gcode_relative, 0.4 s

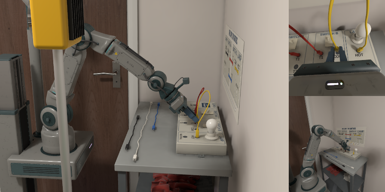R 667 -47 953, 71 0 -70, -1 -100 0, 14. Base. Camera 595 -1491 1482, -9 95 -29, 100 10 0

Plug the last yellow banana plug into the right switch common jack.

G91 G1 X-1.8 Y-1.7 Z-14.6 A0.0 B0.0 C0.0 S0.5
